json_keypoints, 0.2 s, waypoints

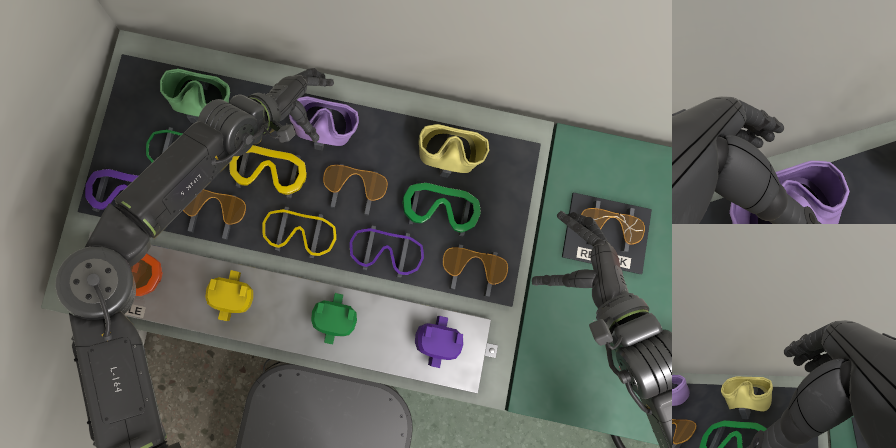R 524 -233 262, 21 71 -67, 98 -20 9, 81, tips 13 -10 103, 18 89 104, 3 90 105, -11 90 102, -24 88 86. L 704 146 115, 2 -62 -79, -100 0 -3, 81, tips 13 10 103, 18 -89 104, 3 -90 105, -11 -90 102, -24 -88 86. Base. Camera 367 61 1146, 14 2 -99, 21 -98 1
{"right": {"points": [499.3, -319.0, 342.5, 475.0, -223.2, 257.8, 573.2, -243.4, 266.6], "thumb": [12.5, -10.4, 103.3], "index": [17.8, 89.0, 104.3], "middle": [3.3, 89.6, 105.3], "ring": [-10.6, 89.9, 102.2], "little": [-23.6, 87.9, 85.8]}, "left": {"points": [702.0, 220.2, 208.9, 654.0, 146.2, 113.3, 754.6, 146.1, 115.8], "thumb": [12.7, 10.3, 103.3], "index": [17.7, -89.0, 104.3], "middle": [3.3, -89.5, 105.2], "ring": [-10.5, -90.1, 102.1], "little": [-23.7, -87.9, 85.7]}, "base": [0.0, 0.0, 0.000]}

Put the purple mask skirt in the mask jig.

{"right": {"points": [499.5, -318.7, 342.3, 475.3, -223.1, 257.5, 573.4, -243.2, 266.4]}, "left": {"points": [703.6, 218.9, 199.1, 655.6, 144.9, 103.4, 756.2, 144.7, 105.9], "thumb": [12.6, 10.3, 103.3], "middle": [3.3, -89.5, 105.3]}, "base": [0.0, -0.1, 0.000]}
